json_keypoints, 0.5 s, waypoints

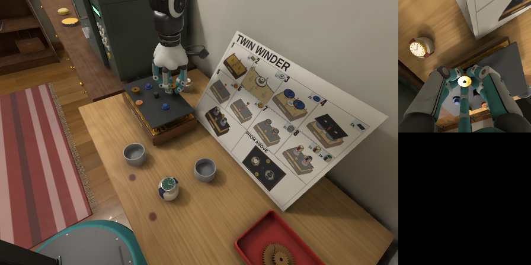R 583 282 98, 0 0 -100, -97 -23 0, 22, tips 0 -18 148, 19 -5 148, 11 16 148, -12 15 147, -18 -6 148. Camera 396 -240 505, 33 57 -76, 89 -45 5
{"arm": {"points": [582.7, 282.4, 217.5, 602.8, 287.2, 97.5, 562.2, 277.7, 97.6], "thumb": [0.0, -18.3, 147.8], "index": [18.9, -5.0, 148.0], "middle": [10.8, 15.5, 147.6], "ring": [-11.6, 15.4, 147.3], "little": [-18.4, -6.0, 147.5]}}

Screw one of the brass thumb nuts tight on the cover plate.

{"arm": {"points": [582.4, 282.7, 217.3, 591.3, 274.9, 97.3, 572.7, 290.5, 97.4], "thumb": [0.0, -6.0, 140.4], "index": [0.7, -0.2, 137.4], "middle": [0.5, 2.6, 137.9], "ring": [-2.1, 2.6, 138.4], "little": [-1.4, -0.9, 137.3]}}
